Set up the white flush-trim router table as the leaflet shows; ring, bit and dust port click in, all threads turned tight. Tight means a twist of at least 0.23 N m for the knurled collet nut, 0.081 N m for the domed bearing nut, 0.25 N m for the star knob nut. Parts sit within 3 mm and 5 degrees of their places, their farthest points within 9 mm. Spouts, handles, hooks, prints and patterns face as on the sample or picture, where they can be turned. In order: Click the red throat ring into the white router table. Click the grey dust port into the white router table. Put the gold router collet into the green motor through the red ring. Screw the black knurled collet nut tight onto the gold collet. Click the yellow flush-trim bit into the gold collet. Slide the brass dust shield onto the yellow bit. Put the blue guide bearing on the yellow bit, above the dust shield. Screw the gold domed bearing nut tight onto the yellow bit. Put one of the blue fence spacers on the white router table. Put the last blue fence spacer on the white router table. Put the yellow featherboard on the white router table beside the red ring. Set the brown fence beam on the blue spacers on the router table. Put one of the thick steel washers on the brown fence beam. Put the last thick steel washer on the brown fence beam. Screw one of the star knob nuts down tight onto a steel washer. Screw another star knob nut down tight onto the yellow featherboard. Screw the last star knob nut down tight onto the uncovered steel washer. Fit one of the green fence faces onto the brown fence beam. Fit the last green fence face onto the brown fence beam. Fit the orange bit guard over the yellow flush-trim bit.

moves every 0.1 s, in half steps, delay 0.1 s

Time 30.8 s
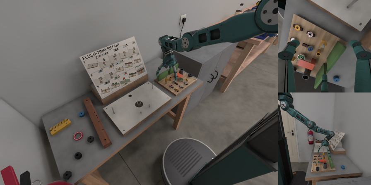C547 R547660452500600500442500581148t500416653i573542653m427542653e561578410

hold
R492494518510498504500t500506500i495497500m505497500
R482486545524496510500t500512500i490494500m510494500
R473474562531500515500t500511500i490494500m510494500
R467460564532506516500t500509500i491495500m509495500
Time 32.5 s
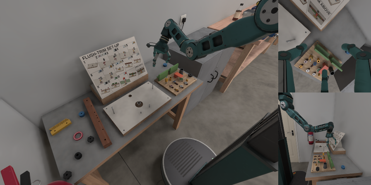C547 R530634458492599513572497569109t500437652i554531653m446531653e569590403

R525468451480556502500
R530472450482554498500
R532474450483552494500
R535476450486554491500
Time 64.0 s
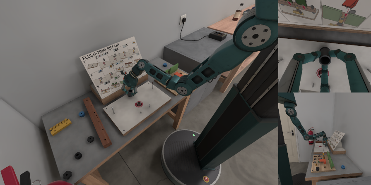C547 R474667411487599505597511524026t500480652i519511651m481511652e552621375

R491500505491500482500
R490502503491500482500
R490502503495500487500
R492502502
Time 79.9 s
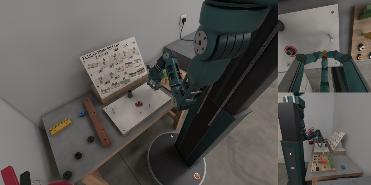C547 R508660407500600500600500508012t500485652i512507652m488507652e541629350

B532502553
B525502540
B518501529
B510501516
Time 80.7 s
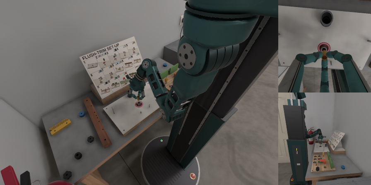C547 R490660393500600500597500522012t500485652i512507652m488507652e530629341

hold
hold
hold
hold
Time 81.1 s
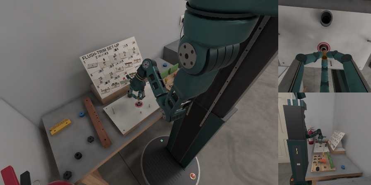C547 R489660393500600500597500522012t500485652i512507652m488507652e530629341

R500500498504498502500 B500500500
R501502494505498507500
R501514492505498507500
R501526494
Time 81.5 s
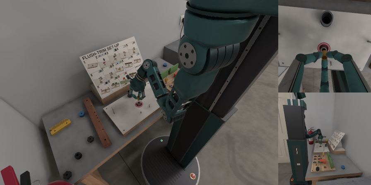C547 R489661392497600503597503524012t500485652i512507652m488507652e531630338

R500520498502500502500i491494495m510493494
R500508500502500500500i491494495m510493494
Ri491494495m510493494
Ri491494495m510493494
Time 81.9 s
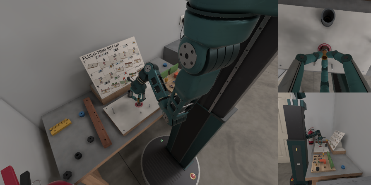C547 R489664392496600504597503524012t500485652i513507652m488507652e532630336

R500500498502500502500i491494495m510493494
R502504496505500509500i491494495m510493494
R504508496510500515500i491494495m510493494
R507510495514500518500i491494495m510493494
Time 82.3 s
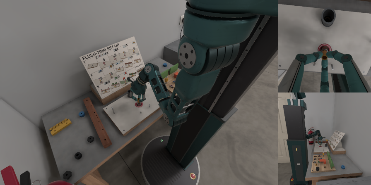C547 R490665392492599506597506524012t500485652i513507652m488507652e533630332

R507512495514500518500i491494495m510493494
R502512496509500511500i491494495m510493494
R500508500i491494495m510493494
R502506498i491494495m510493494
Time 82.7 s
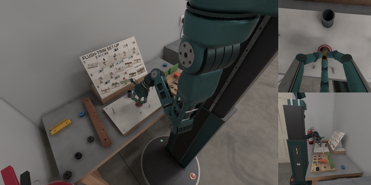C547 R490667391482597514596514525012t500485652i513507652m488507652e536631326

R504504496500500500500i491494495m510493494
R505502494i491494495m510493494
R504500496500500498500i491494495m510493494
R502500498493500491500i491494495m510493494
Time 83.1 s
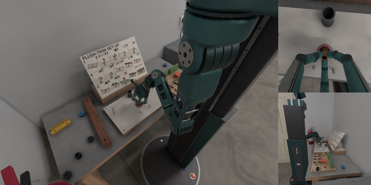C547 R491668390483597514596513525012t500485652i513507652m488507652e536631325

R498500502486500484500i491493495m510493494
R493500505482500480500i491493495m510493494
R493500507482500480500t500510495i489493494m511492493
R493502505489500487500t500508496i491493495m510492494
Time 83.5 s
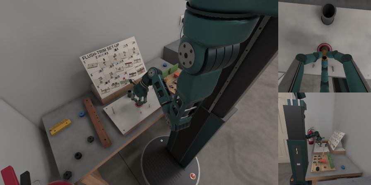C547 R490668391494600505597505524012t500485652i513507652m488507652e533630334

R496502504i491493495m510492494
R498502502i491493495m510492494
Ri491493495m510492494
Ri491493495m510492494
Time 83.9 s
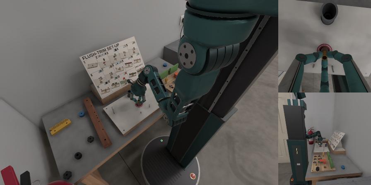C547 R490668391498600502597502524012t500485652i513507652m488507652e532630336

Ri491493495m510492494
Ri491493495m510492494
R500504500i491493495m510492494
R500508498i491493495m510492494
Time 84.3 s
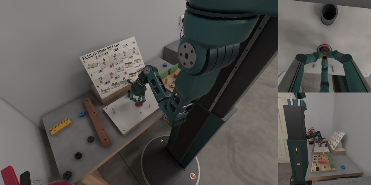C547 R490669392497600502597502524012t500485652i513507652m488507652e532630336

R500510498i491493495m510492494
R500510500t500506497i493495496m507494495
Rt500502499i498498499m503498499
Rt500499500i501500500m499500500
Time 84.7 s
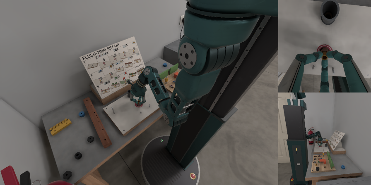C547 R490671391497600502597502524013t500485652i513507652m488507652e532630335

Rt500499500i501501500m499501500
Rt500498500i501501500m498501500
Rt500498500i502501500
Rt500495500i504502500m495503500
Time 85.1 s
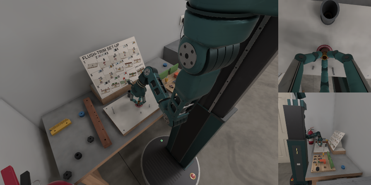C547 R490671391497600502597502524017t500483652i515508652m486508652e532630335

Rt500496500i504502500m495503500
Ri503502500
hold
hold
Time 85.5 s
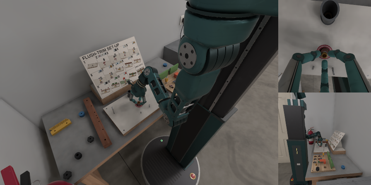C547 R490671391497600502597502524027t500478652i519511652m481511652e532630335

hold
R500482500
R494466495t500496500i503502500m497502500
R476460479t500491500i508505500m492505500
R454466457498498500500
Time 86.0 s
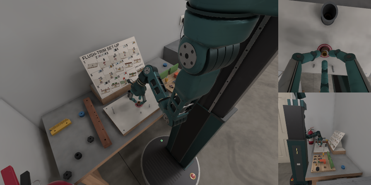C547 R488665390497600502597502524034t500474652i522512652m478512652e531630336

R437478437498496500500
R424488425
R420496421500496500500
R420496421498496500500t500499501
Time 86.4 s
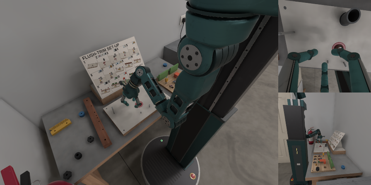C547 R473662375498600502597501526045t500469652i527515652m473515652e530630332

R420496423498496500500
R420496423498496500500
R418498422
R418498423500496502500
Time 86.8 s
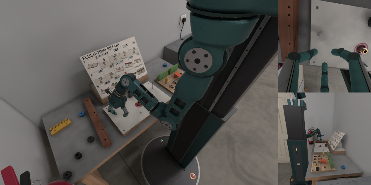C547 R456661359499600501596501529046t500468653i527515652m473516652e525630332

R420500423500496502500
R420504423498496500500
R420506423498496500500
R420508423
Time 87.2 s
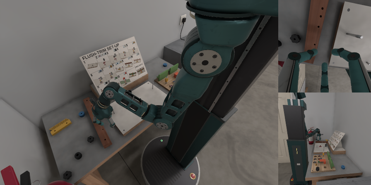C547 R439662342500600501595500531046t500468653i527515652m473516652e515628331

R420512423500496502500
R420514423500496500500
R420518423498496500500
R422522425
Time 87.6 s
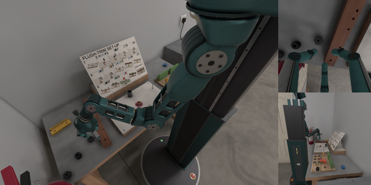C547 R422665326500600501594500534046t500468653i527515652m473516652e502624328

R427526432498496502500
R434526438
R453524455500498502500
R471520471
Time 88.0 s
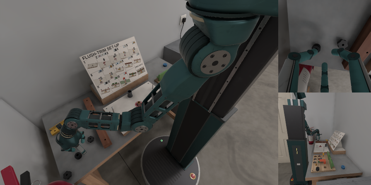C547 R409670314500600500593500536046t500468653i527515652m473516652e490617323

R487512489
R496504498
hold
hold
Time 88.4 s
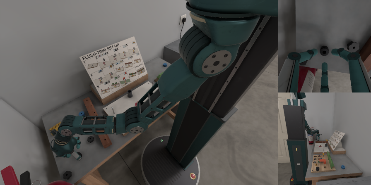C547 R406672311500600500593500536046t500468653i527515652m473516652e489617322

R500512500
R500526500
R500534500
R500536500
